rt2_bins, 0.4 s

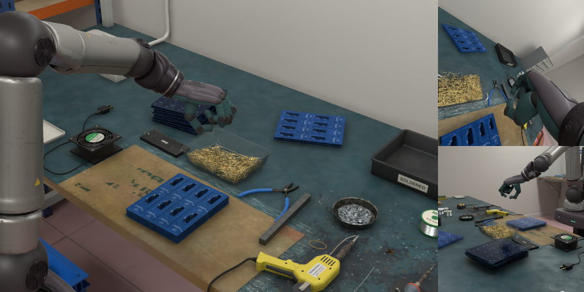R 569 17 156, 8 -30 -95, 76 -60 25, 4, tips 18 33 107, 18 61 107, 6 43 74, -10 40 66, -22 39 59. Base. Camera -263 -746 821, 63 57 -53, 67 -74 -1

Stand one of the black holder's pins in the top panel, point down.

0 127 191 102 119 164 177 245 128 128 128 128 128 128 128 128 128 128 128 128 128 128 128 128 128 128
